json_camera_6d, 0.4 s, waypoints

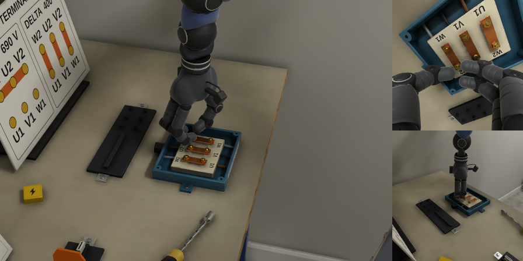R -9 7 1451, -4 77 63, -76 39 -52, 7, tips 0 -16 159, 15 14 160, -15 13 160. Base. Camera 1718, 2 -80 -60
{"arm": {"position": [-0.009, 0.007, 1.451], "rotation": [0.649, 0.502, -0.572, -0.760, 0.386, -0.524], "gripper": 0.007, "thumb": [0.000, -0.016, 0.159], "index": [0.015, 0.014, 0.160], "middle": [-0.015, 0.013, 0.160]}, "base": [0.000, 0.000, 0.000]}

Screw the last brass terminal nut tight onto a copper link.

{"arm": {"position": [-0.011, 0.011, 1.446], "rotation": [0.995, 0.093, -0.037, -0.086, 0.602, -0.794], "gripper": 0.007, "thumb": [0.000, -0.015, 0.159], "index": [0.015, 0.015, 0.160], "middle": [-0.015, 0.014, 0.160]}, "base": [0.000, 0.000, 0.000]}
